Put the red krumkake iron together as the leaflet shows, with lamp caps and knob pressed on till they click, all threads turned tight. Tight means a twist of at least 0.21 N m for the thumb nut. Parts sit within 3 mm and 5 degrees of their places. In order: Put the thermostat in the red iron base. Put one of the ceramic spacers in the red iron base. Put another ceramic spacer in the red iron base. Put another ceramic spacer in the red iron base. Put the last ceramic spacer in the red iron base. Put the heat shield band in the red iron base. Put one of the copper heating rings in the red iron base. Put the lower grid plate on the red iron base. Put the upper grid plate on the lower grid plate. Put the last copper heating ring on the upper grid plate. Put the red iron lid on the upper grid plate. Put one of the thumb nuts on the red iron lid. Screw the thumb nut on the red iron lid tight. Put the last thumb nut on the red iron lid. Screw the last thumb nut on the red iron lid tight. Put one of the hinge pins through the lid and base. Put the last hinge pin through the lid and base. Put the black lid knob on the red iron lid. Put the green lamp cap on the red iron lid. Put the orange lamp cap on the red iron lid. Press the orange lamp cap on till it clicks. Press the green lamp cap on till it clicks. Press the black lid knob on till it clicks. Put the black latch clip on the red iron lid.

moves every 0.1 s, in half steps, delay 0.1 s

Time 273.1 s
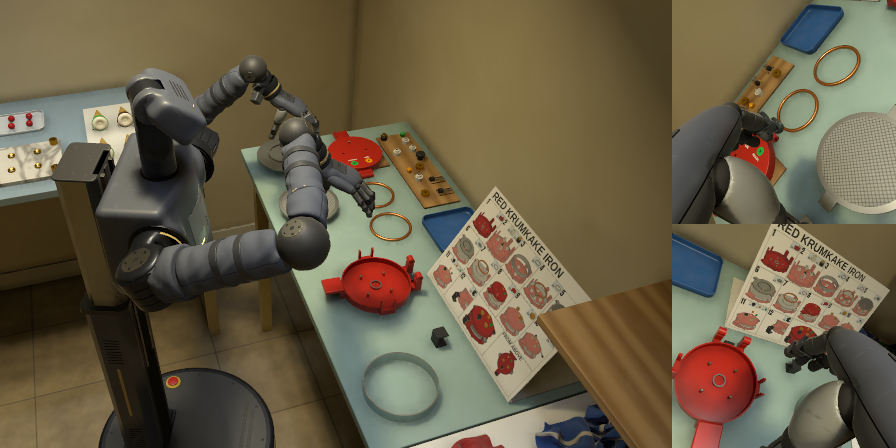C541 R510748553500600500600500497096t515488623i521606624m504606625r487607622l472604602e490704472 L477768650500600500400500502096t515512623i521394624m504394625r487393622l472396602e399775668

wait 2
R498500504504500502500
R497502507511502505500
R494502513518504508500
R492502518525506512500e503514484
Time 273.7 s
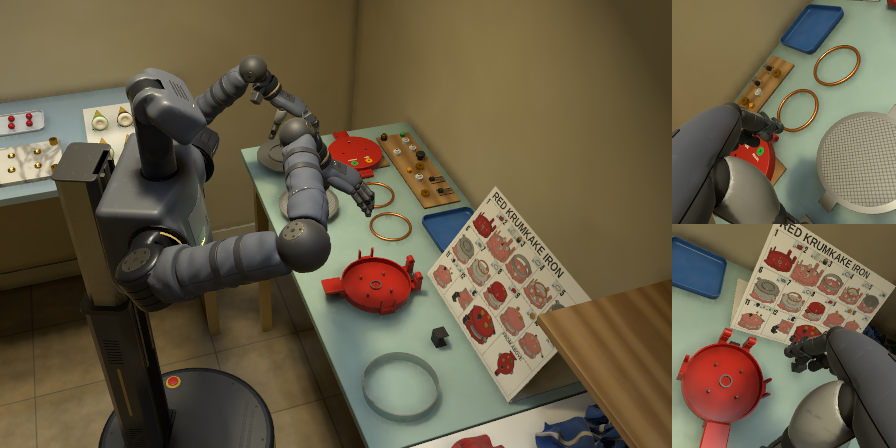C541 R510748554498600505600503496096t515488623i521606624m504606625r487607622l472604602e490705472 L477769650500600500400500503096t515512623i521394624m504394625r487393622l472396602e399775668

R489500524533508515500e505518480
R487498529540510518500e507526475
R486492531546512524500e507532470
R483486532553514529500e505536465
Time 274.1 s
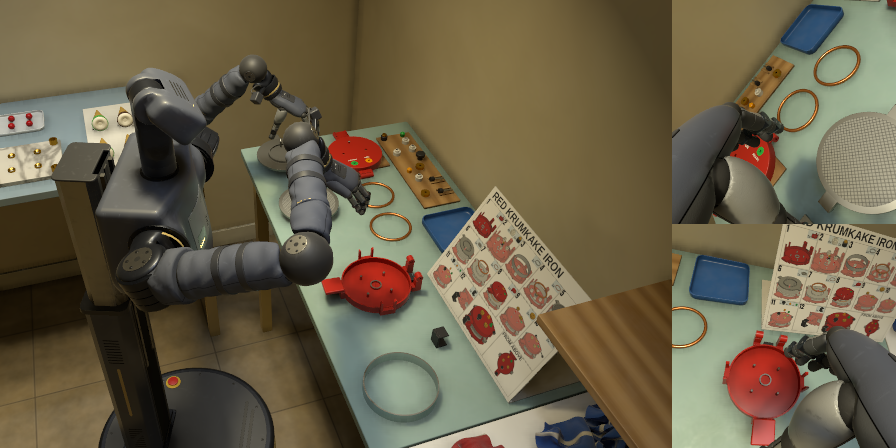C541 R506748562485592536598519492096t515488623i521606624m504606625r487607622l472604602e492711466 L477769650500600500400500503096t515512623i521394624m504394625r487393622l472396602e399775668

R483476532559516534500e504542462
R483466532563520540500e503546460
R483456527566524548500e500550456
R486444520570524554500e497552454
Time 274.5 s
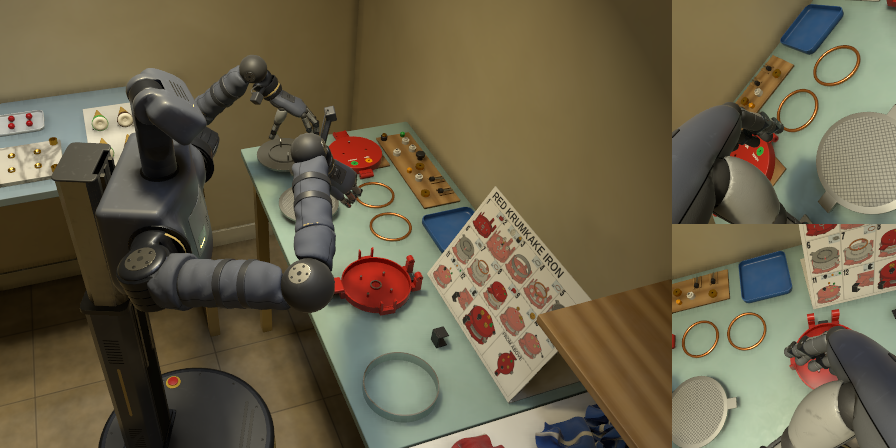C541 R503741569472565570589545493096t515488623i521606624m504606625r487607622l472604602e493718460 L477769650500600500400500503096t515512623i521394624m504394625r487393622l472396602e399775668

R489432510573526562500e494558451
R490424498574526574500e490564449
R491420485575524585500e486568449
R494418471576520594500e481574450
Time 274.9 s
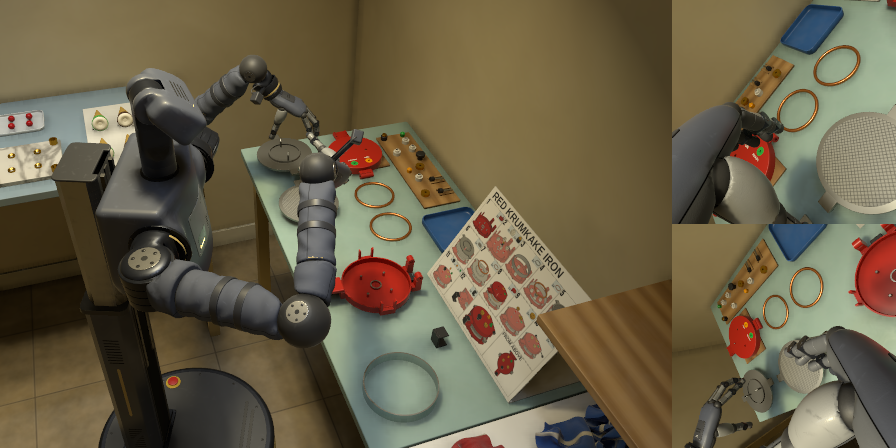C541 R500721571474494596550585518096t515488623i521606624m504606625r487607622l472604602e490733447 L478769650500600500400500503096t515512623i521394624m504394625r487393622l472396602e399775668

R497422459572514606500e478574457
R495432449567504617500e474572457
R493446444564496629500
R496460441559486635500
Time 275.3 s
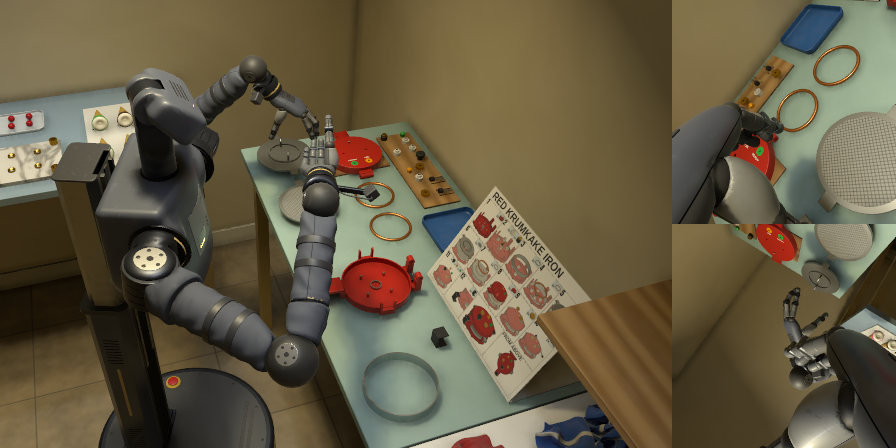C541 R500705562505444582487581557096t515488623i521606624m504606625r487607622l472604602e487745440 L477769650500600500400500503096t515512623i521394624m504394625r487393622l472396602e399775668

R500474443553478634500
R505486445548474630500
R517496444546474625500
R533502438546478620500
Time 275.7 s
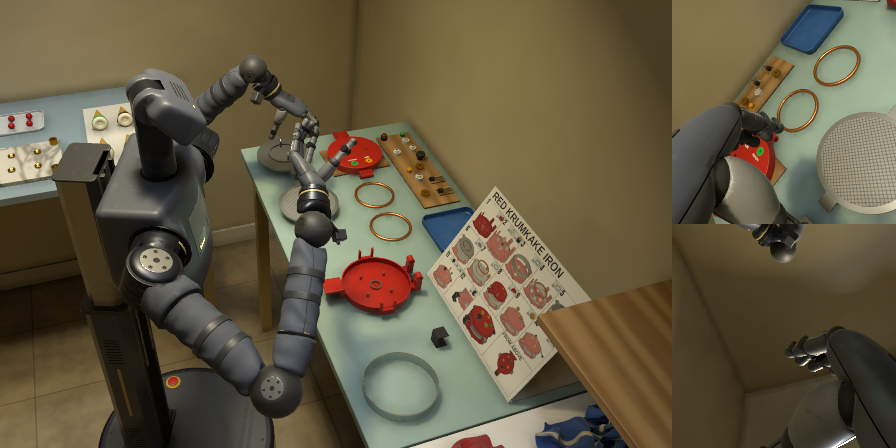C541 R504701547559449563426497567096t515488623i521606624m504606625r487607622l472604602e478762433 L477769650500600500400500503096t515512623i521394624m504394625r487393622l472396602e399775668

R553510428548488612500
R575520413547500603500e451546473
R594532396544512595500e445544470
R607548377540524589500e442536469
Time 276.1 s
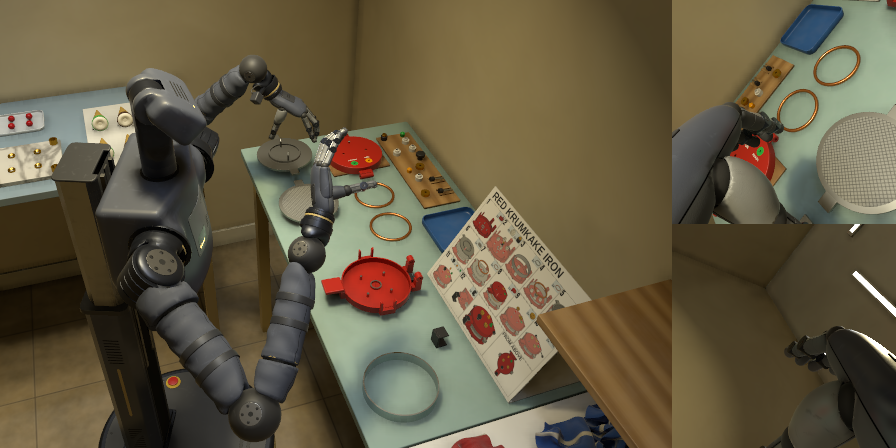C541 R517705531582482554450431553096t515488623i521606624m504606625r487607622l472604602e470769428 L477768650500600500400500503096t515512623i521394624m504394625r487393622l472396602e399775668

R608566360535536582500e437528464
R600582346526546578500e435518464
R584594336517548574500e434510465
R560604336509548570500e436504466
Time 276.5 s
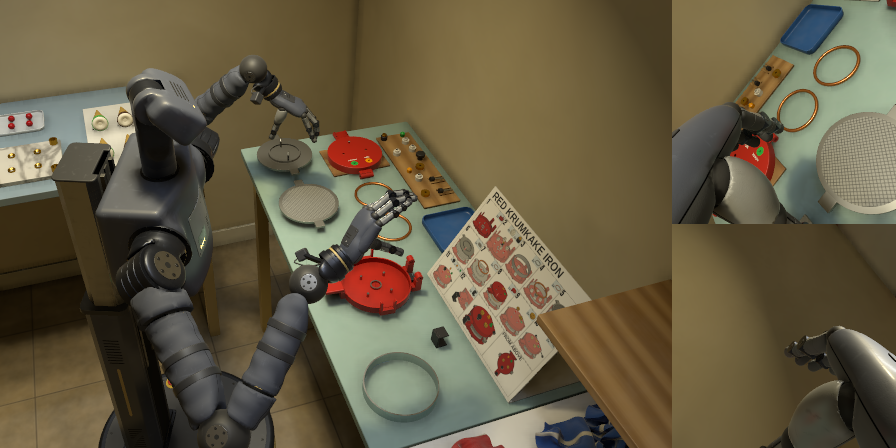C541 R540722500591527531514408538096t515488623i521606624m504606625r487607622l472604602e457775420 L478769650500600500400500503096t515512623i521394624m504394625r487393622l472396602e399775668

R532606343504544568500e440496468
R504602357500536566500e443492471
R483594373499530564500e446484473
R466584392498524561500e454482476
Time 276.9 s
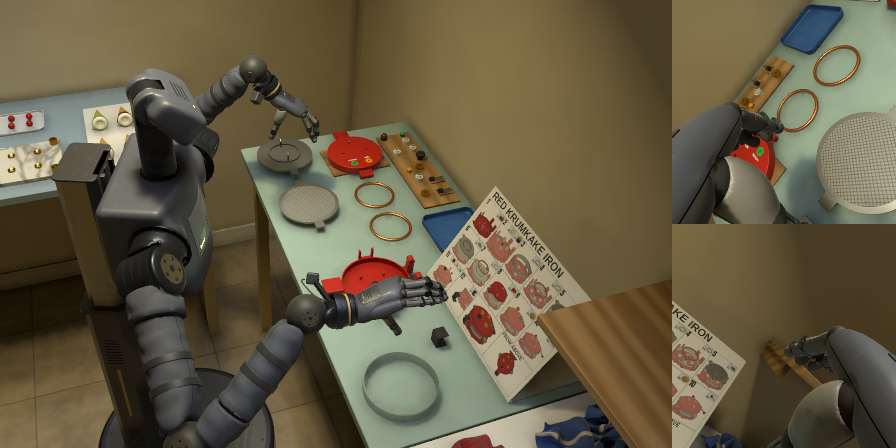C541 R544746467573568508565428522096t515488623i521606624m504606625r487607622l472604602e443774413 L478768650500600500400500503096t515512623i521394624m504394625r487393622l472396602e399775668

R452572408496518556500e457478478
R445562424496512551500e461476480
R440548439498508547500e468474483
R440538453500506544500e474474486
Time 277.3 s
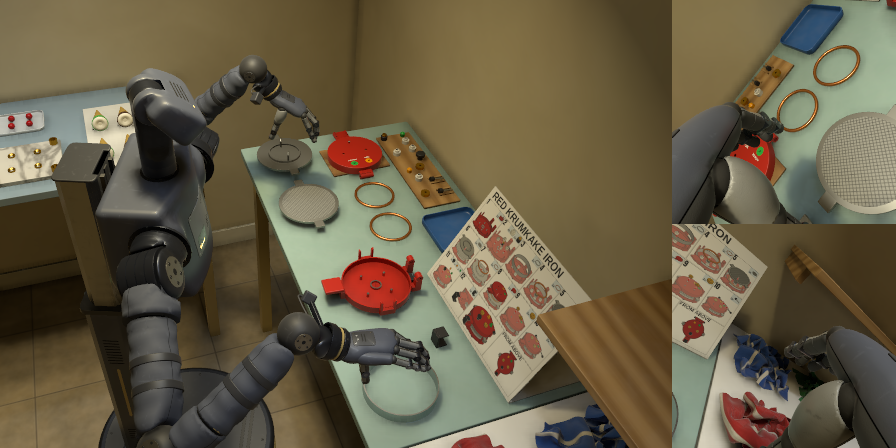C541 R532762448540591501591460514096t515488623i521606624m504606625r487607622l472604602e433770408 L477769650500600500400500503096t515512623i521394624m504394625r487393622l472396602e399775668

R442528463498502539500e477476487
R446520469498500534500e481476489
R451514477499498530500
R457508483500498524500
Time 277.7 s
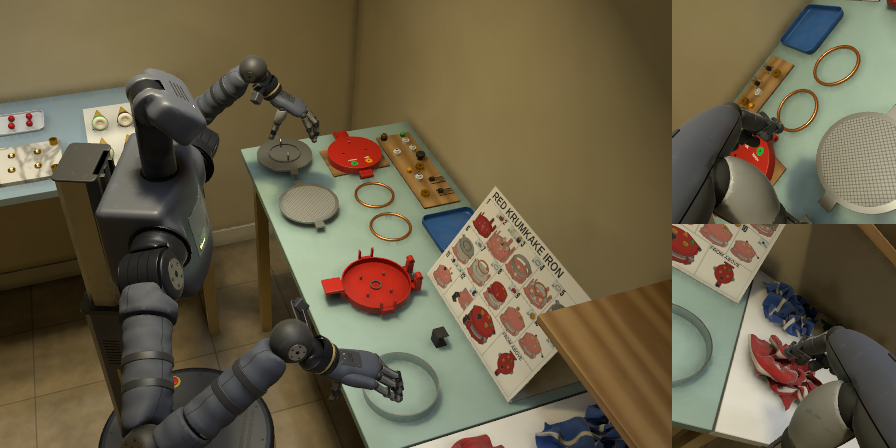C541 R517768440512599500598488513096t515488623i521606624m504606625r487607622l472604602e427764405 L477768650500600500400500503096t515512623i521394624m504394625r487393622l472396602e399775668

R466506489500498520500
R474502490500498513500
R483502494500498509500
hold
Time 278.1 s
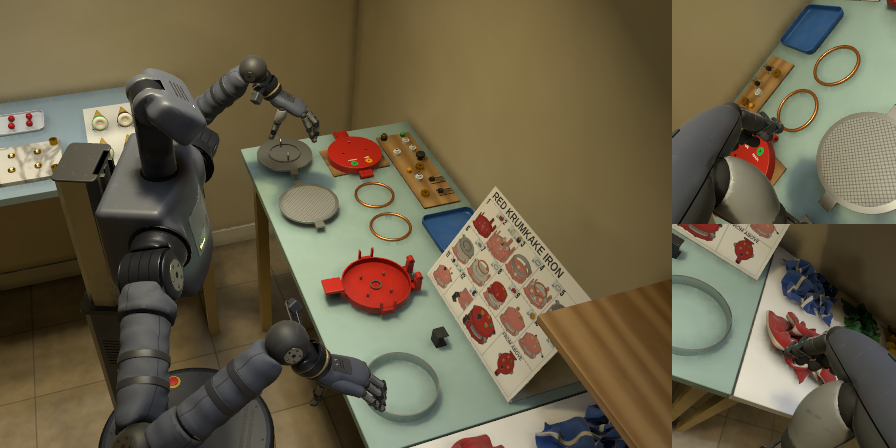C541 R511769438502600500599498514096t515488623i521606624m504606625r487607622l472604602e425762405 L477769650500600500400500503096t515512623i521394624m504394625r487393622l472396602e399775668

R498500499
hold
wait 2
B498500505
B494500516
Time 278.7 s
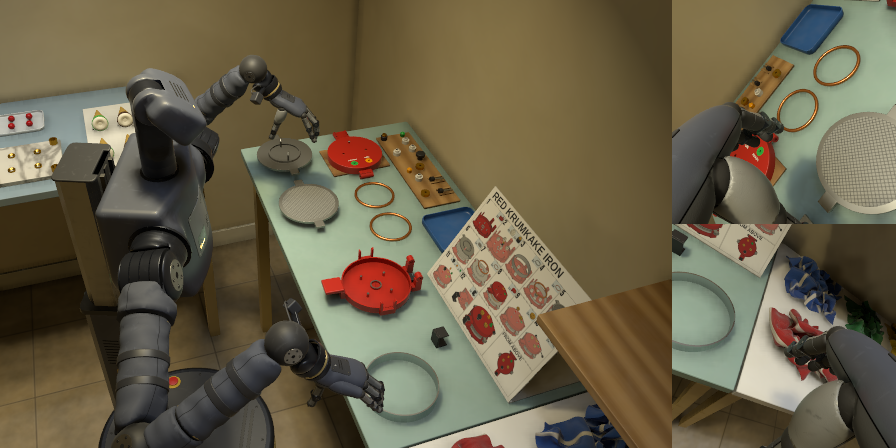C541 R510769438500600500599500515096t515488623i521606624m504606625r487607622l472604602e425762404 L477769650500600500400500502096t515512623i521394624m504394625r487393622l472396602e399775668

B489500531
R496498503 L495500502 B485499545
R498498504 B481499556
L495500502 B478499564
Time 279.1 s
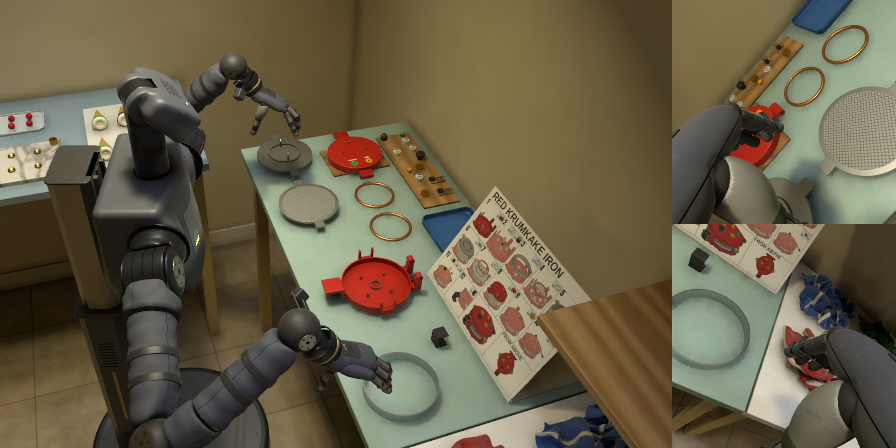C541 R516769449500600500597500525096t515488623i521606624m504606625r487607622l472604602e431762407 L461769657500600500400500492096t515512623i521394624m504394625r487393622l472396602e384775667

R500498500 L497498501 B475498569
R500498500500498500500 B474498574
B473498574
B474498572
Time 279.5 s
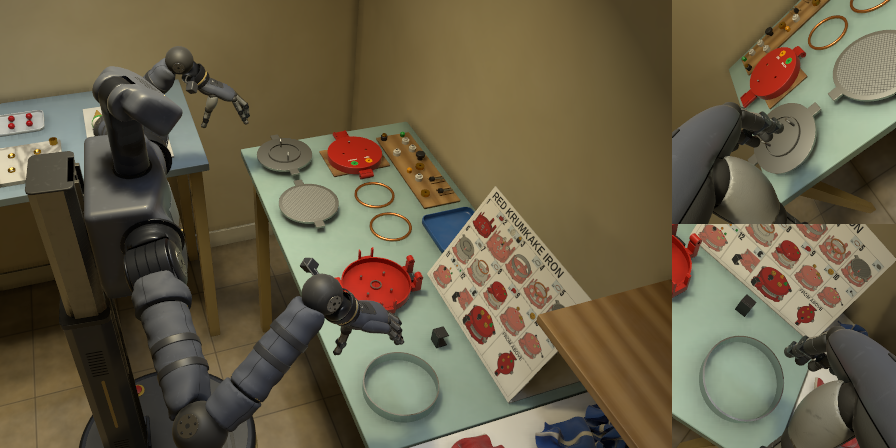C541 R522769475500600500589500545096t515488623i521606624m504606625r487607622l472604602e448762415 L423768667500600500404500471096t515512623i521394624m504394625r487393622l472396602e348776661

B475498569
B478499562
B481499552
R500502497 B485499542
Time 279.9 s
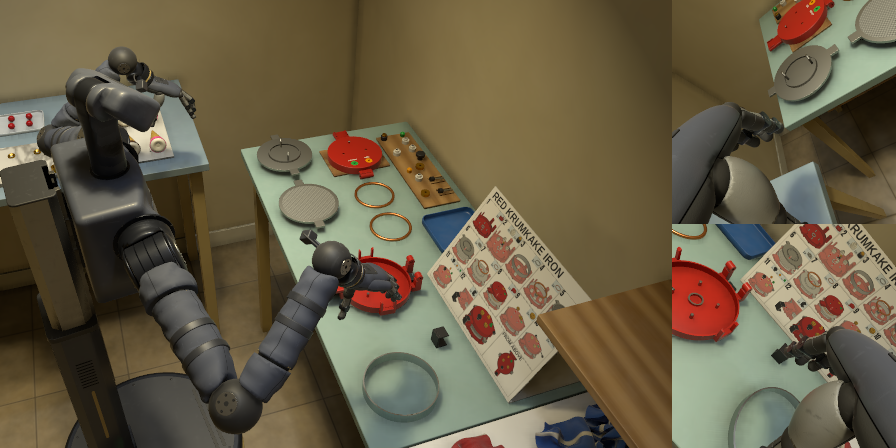C541 R522769500500600500578500562096t515488623i521606624m504606625r487607622l472604602e462761427 L388768668500600500412500453096t515512623i521394624m504394625r487393622l472396602e314776646

B490499531
L504500499 B495500516
R503502498 B502500507
R503502498 B513500508
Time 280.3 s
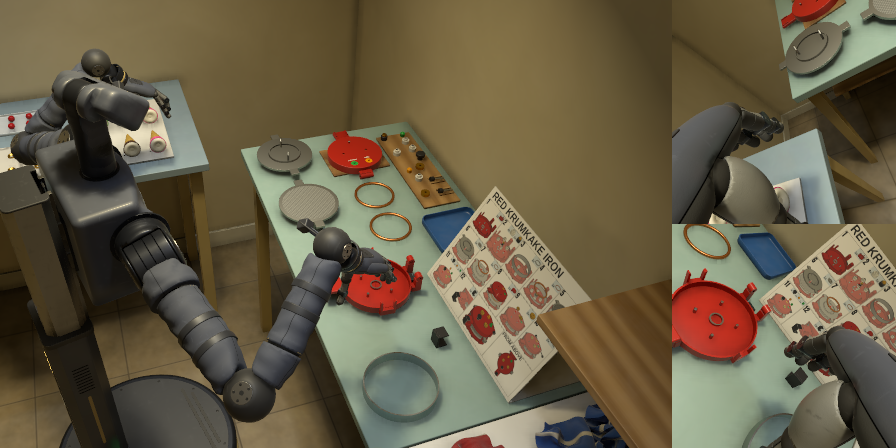C541 R521769509500600500573500568096t515488623i521606624m504606625r487607622l472604602e468762433 L374768666500600500416500446096t515512623i521394624m504394625r487393622l472396602e300776638

B527500517
R506502506498502501500 B540501527
B551501535
L504504507 B558502538
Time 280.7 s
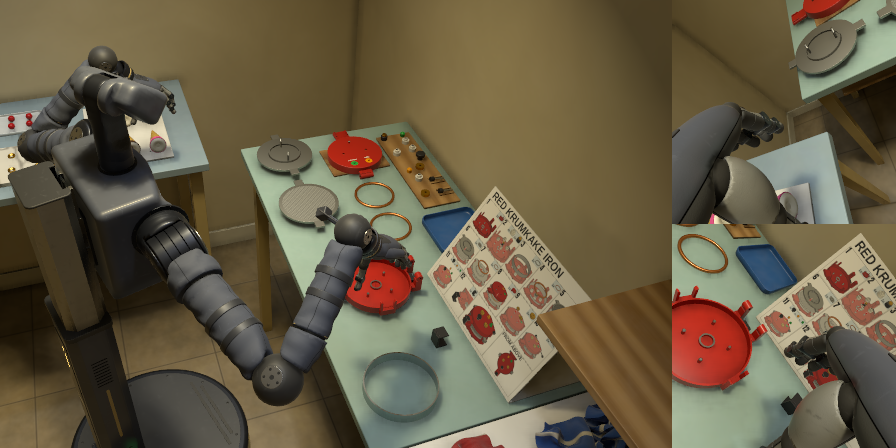C541 R535769528500600500569500572096t515488623i521606624m504606625r487607622l472604602e488762449 L378768675500600500420500441096t515512623i521394624m504394625r487393622l472396602e306775641

R502502504 B562502540
B561502539
B557502536
B550502532
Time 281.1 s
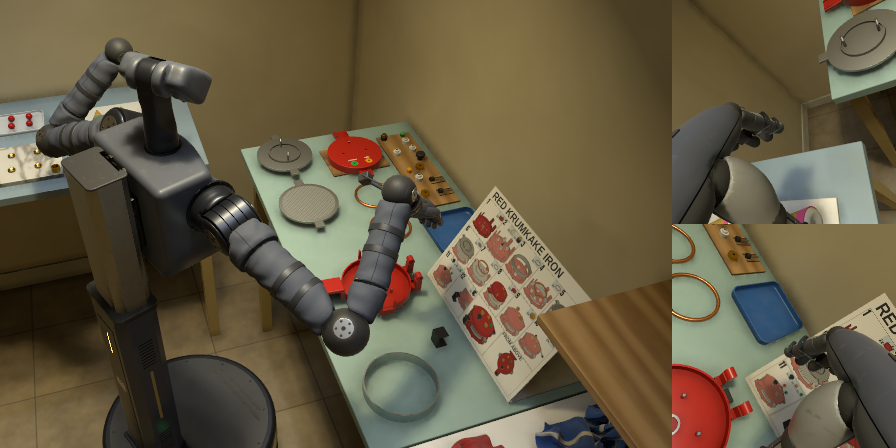C541 R554769558500600500562500579096t515488623i521606624m504606625r487607622l472604602e511761471 L383769689500600500426500433096t515512623i521394624m504394625r487393622l472396602e313776646

B540501525
B527501515
R496496493 L498498494 B512500507
B502500498
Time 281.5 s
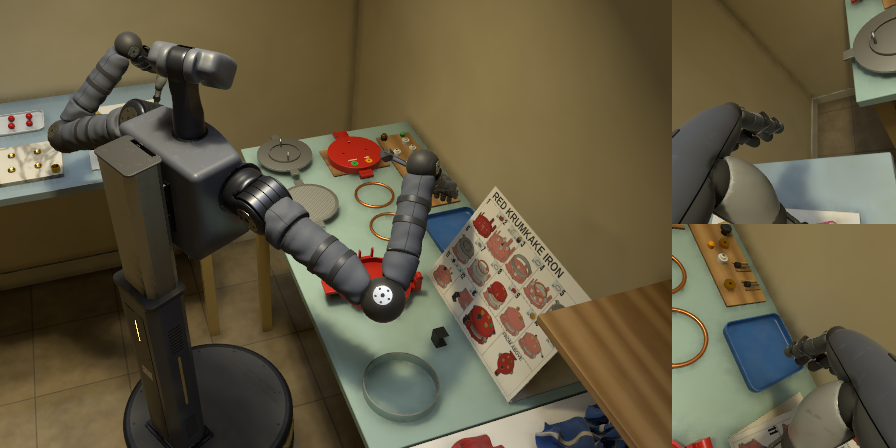C541 R565770580500600499556501583096t515488623i521606624m504606625r487607622l472604602e530761492 L385769698500600500431500428096t515512623i521394624m504394625r487393622l472396602e319776652

B499500487
L497498497 B500500476
R503502501 B500500467
R504502501 L506500504 B500500458
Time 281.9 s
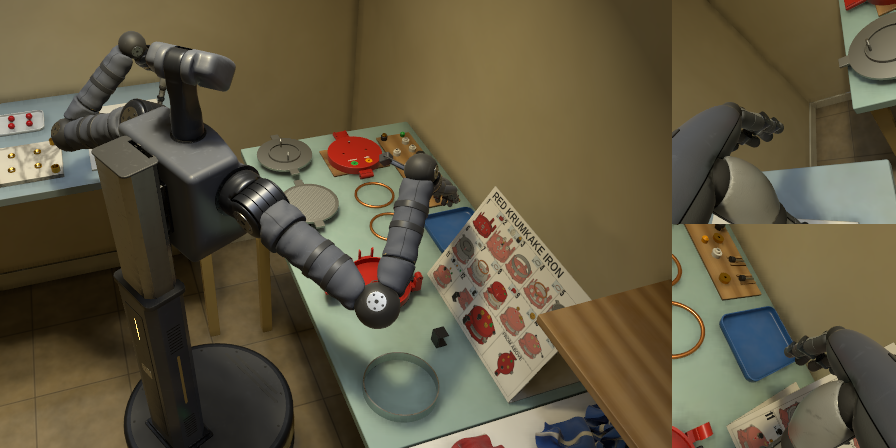C541 R564769570500600500561500579096t515488623i521606624m504606625r487607622l472604602e526762486 L393769699500600500427500432096t515512623i521394624m504394625r487393622l472396602e324775657

B500500450
B500500442
R498500496 L501500497 B500500436
B500500430
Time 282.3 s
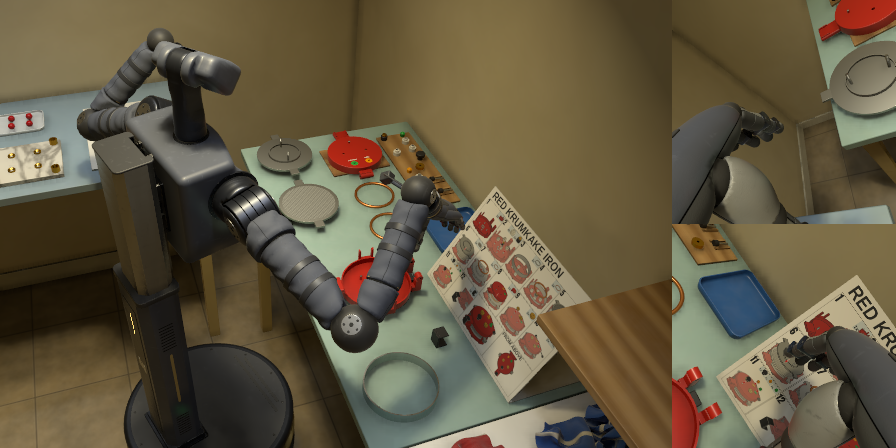C541 R563769548500600500571500570096t515488623i521606624m504606625r487607622l472604602e516762473 L412768701500600500418500443096t515512623i521394624m504394625r487393622l472396602e335775667

B500500426
B500500422
B500500419
R499500498 B500500418
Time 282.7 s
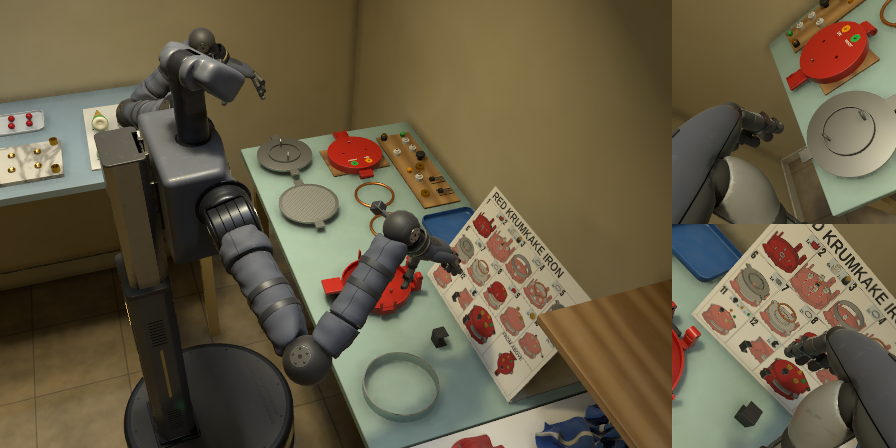C541 R555769515500600500585500552096t515488623i521606624m504606625r487607622l472604602e493762453 L442769698500600500407500463096t515512623i521394624m504394625r487393622l472396602e359775682

B500500418
B500500420
B500500422
B500500426
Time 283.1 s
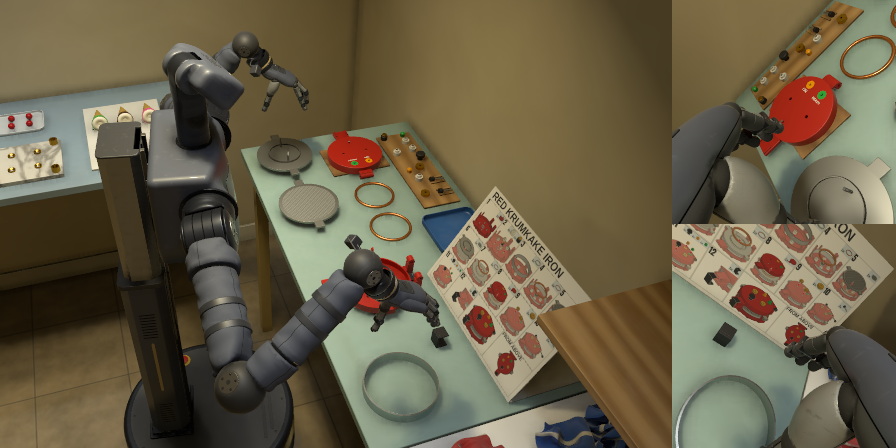C541 R539769482500600500595500530096t515488623i521606624m504606625r487607622l472604602e463762438 L473769687500600500401500487096t515512623i521394624m504394625r487393622l472396602e389775692

B500500431
B500500437
B500500444
B500500452
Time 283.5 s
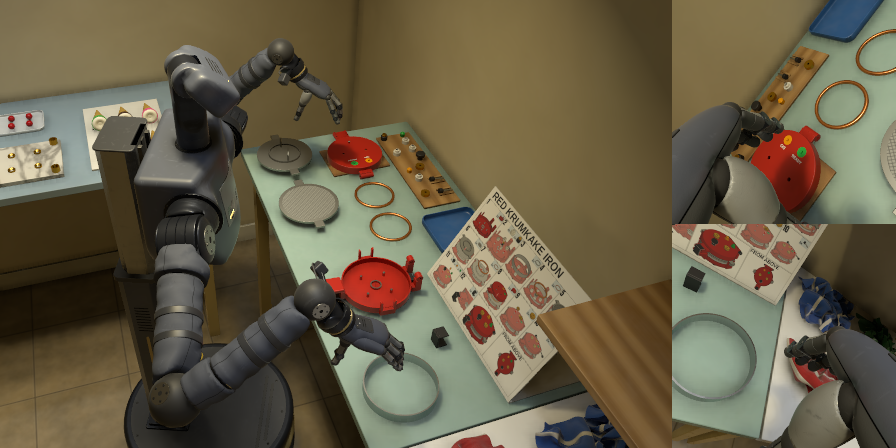C541 R519769459500600500599500510096t515488623i521606624m504606625r487607622l472604602e435762430 L496769673500600500400500507096t515512623i521394624m504394625r487393622l472396602e415775695

R502500501 B500500461
L499500502 B500500471
R501498503 B499500480
L498500501 B499500490
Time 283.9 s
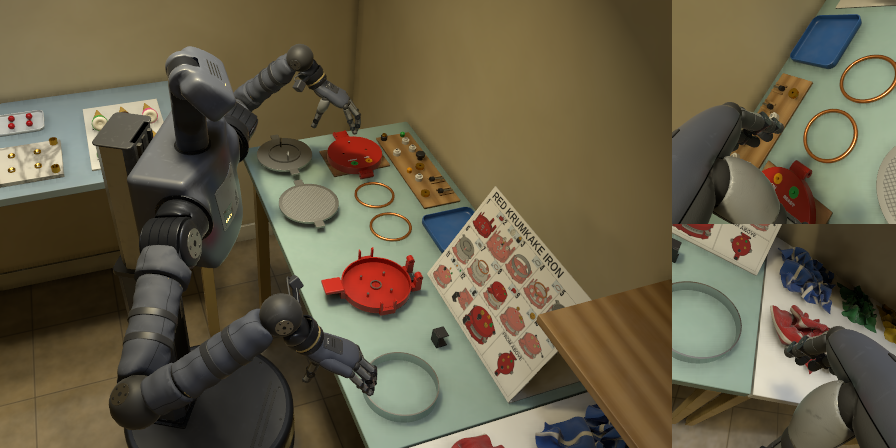C541 R507769448500600500600500499096t515488623i521606624m504606625r487607622l472604602e418762429 L507769663500600500402500518096t515512623i521394624m504394625r487393622l472396602e431775694

R501498502 L497500503
hold
hold
hold
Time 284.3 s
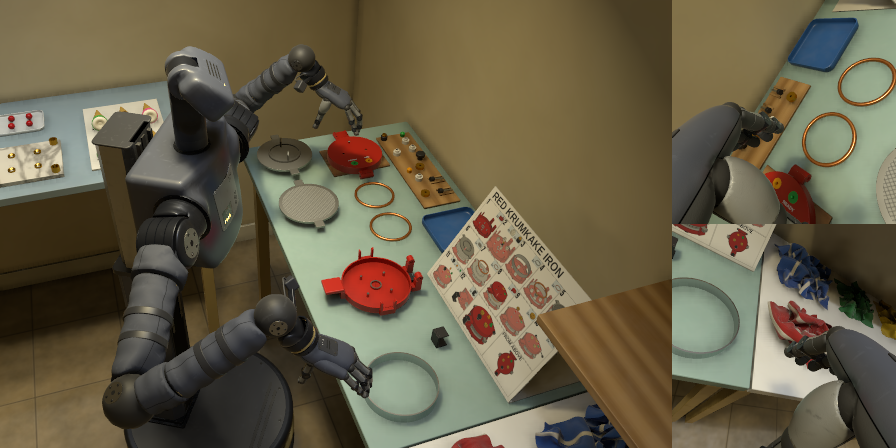C541 R506769448500600500600500498096t515488623i521606624m504606625r487607622l472604602e416761428 L507769663500600500402500519096t515512623i521394624m504394625r487393622l472396602e433775693

hold
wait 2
Li501500500r500511501l500502501
Li502500500m501500500r500542494l502524507
Lm502500500r502564467l506554496
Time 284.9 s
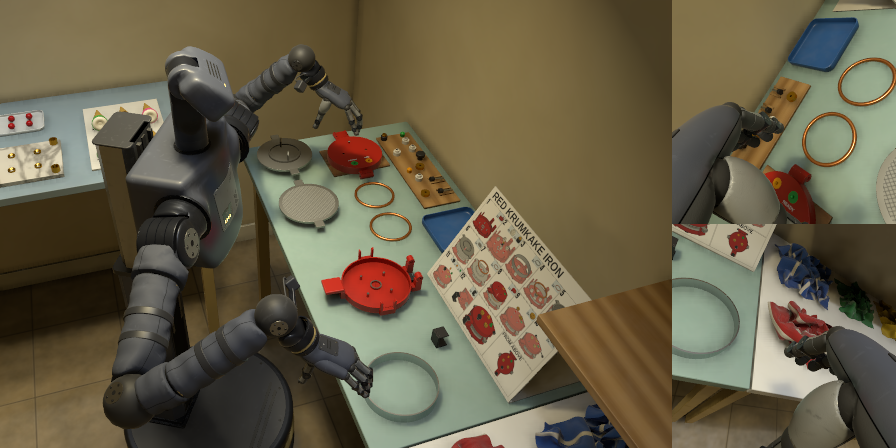C541 R506769448500600500600500498096t515488623i521606624m504606625r487607622l472604602e416761429 L507769663500600500402500519096t515512623i521394624m504394625r487395622l472396602e433776693

Li502500500r503552448l507562468
Lr502525456l504539454
Ll502512462
hold
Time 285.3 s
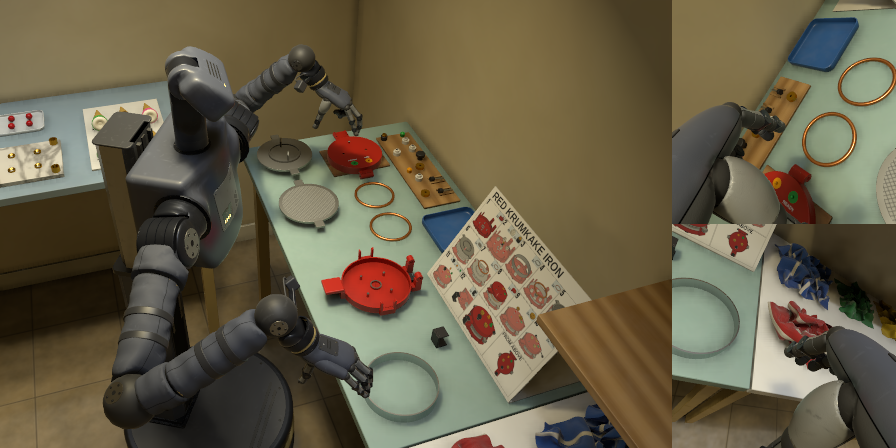C541 R506769448500600500600500498096t515488623i521606624m504606625r487607622l472604602e416761429 L507769663500600500402500519096t515512623i524395624m506394625r490460575l478462577e433776693

Lt500499500i500501500m500501500r500499495l501500494
L506506510t500491501i500512501m500509500l500500498
L516514525500498500500t500489501i500515501m500512500l500500499
L529524545t500485501i500513500m500512500
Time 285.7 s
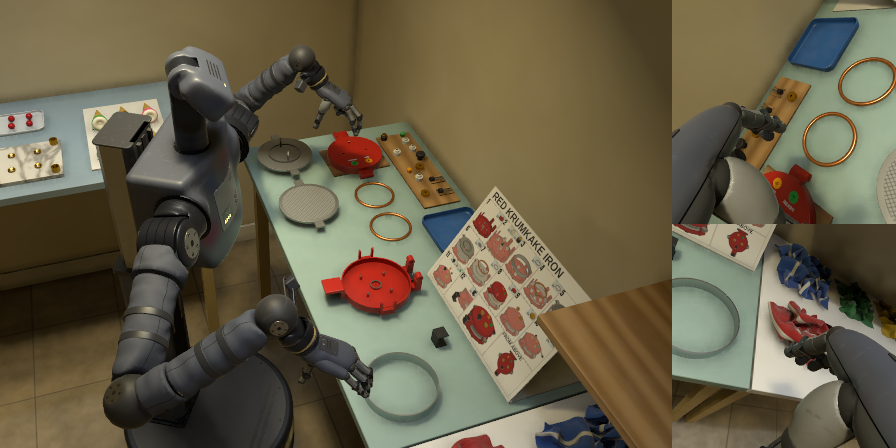C541 R506769448500600500600500498096t515488623i521606624m504606625r487607622l472604602e416761429 L508769664500600500402500519092t515507624i524402625m506399625r490460567l479461560e432776693

L541532563500496500500t500487500i500511500m500512500
L546540573500494500500t500487500i500512500m500512500
L549542578t500486500i500513500m500512500
L551542578501496498500t500487500i500512500m500512500
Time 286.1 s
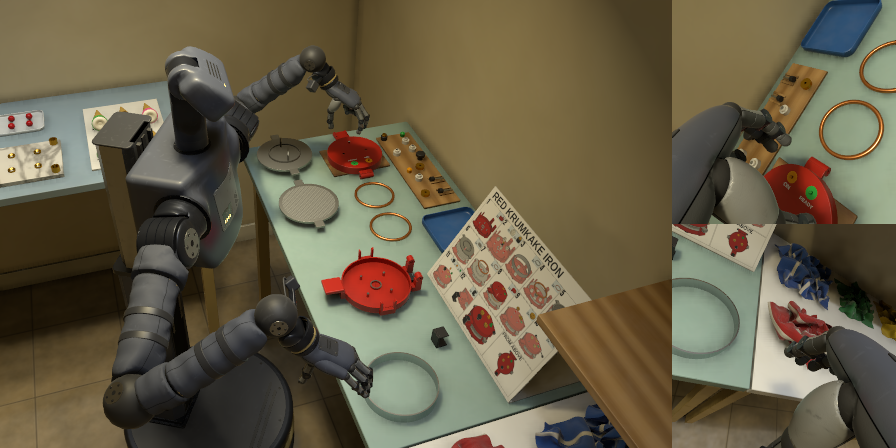C541 R506769448500600500600500498096t515488623i521606624m504606625r487607622l472604602e416761429 L517777678499600499401499515060t515491624i524418625m506414625r490460567l479461560e432777692

L551542578501494498500t500489500i500506500m501512500e509488507
L550544580502494499500t500492500i500505500m501507500
L550544580502494499500t500498500i500504500m500505500
L553542579501494498500t500498500i500503500m500503500
